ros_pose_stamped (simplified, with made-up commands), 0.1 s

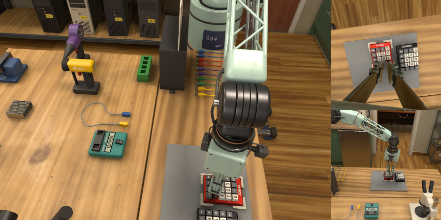R 1054 -34 85, 0 0 -100, 96 -27 0, 15. Base. Camera 1409 -147 790, -66 -6 -75, -10 100 0
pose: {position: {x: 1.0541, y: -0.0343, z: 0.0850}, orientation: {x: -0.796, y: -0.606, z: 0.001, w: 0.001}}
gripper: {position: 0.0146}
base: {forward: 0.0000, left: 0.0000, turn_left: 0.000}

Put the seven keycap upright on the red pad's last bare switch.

pose: {position: {x: 1.0620, y: -0.0325, z: 0.0840}, orientation: {x: -0.749, y: -0.663, z: -0.002, w: -0.001}}
gripper: {position: 0.0120}
base: {forward: 0.0000, left: -0.0002, turn_left: 0.000}
